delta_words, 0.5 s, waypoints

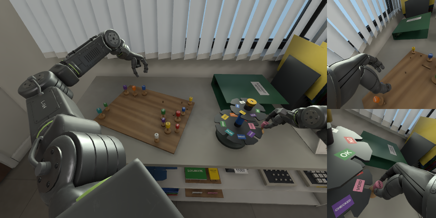R 433 446 360, -24 96 12, 44 0 90, 9, tips 13 23 104, 13 53 105, 5 37 56, -8 35 50, -18 34 45. L -112 352 613, 20 97 -17, -63 0 -77, 42, tips 13 -12 104, 20 -67 105, 5 -67 105, -8 -34 56, -18 -33 50. Base. Head 49 45. Camera 555, 0 71 71, 100 0 0

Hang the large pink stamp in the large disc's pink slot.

R left 28 down 3 away 4 tipaway 0 close 9t501507498i501494499m500500500r500500500l500500500 L right 0 open 1t500500500r500500500l500500500 B500500500 E499500
